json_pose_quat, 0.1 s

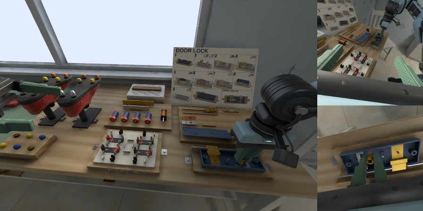R 387 -303 64, 1 0 -100, 27 96 0, 16. L 495 168 250, 1 -96 -26, -100 -1 1, 110. Base. Camera 242 -19 398, 79 -18 -59, -22 -98 0
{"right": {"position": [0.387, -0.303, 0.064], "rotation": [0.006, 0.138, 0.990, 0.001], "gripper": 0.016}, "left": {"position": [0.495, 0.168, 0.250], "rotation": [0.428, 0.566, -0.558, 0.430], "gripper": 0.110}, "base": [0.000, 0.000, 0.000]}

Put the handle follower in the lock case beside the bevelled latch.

{"right": {"position": [0.387, -0.303, 0.058], "gripper": 0.000}}
